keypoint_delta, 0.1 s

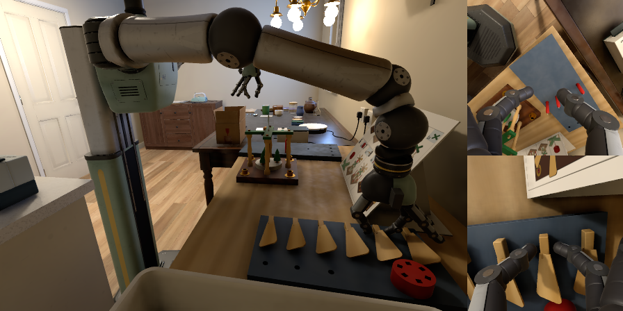R 300 329 436, 6 99 13, 96 -2 -26, 21, tips 0 -20 145, 23 100 132, 0 19 147, -23 99 132. L 90 89 1207, 1 100 0, 84 -1 54, 30, tips 0 25 145, 23 -102 129, 0 -23 147, -23 -101 130. Base. Camera 371, -2 32 95, 100 5 0

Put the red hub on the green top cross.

R500502500506500499496500502t500504500i500503497m500495500r500504496 L500500500505500502497500497t500500500m500500500r500499499 B500500500
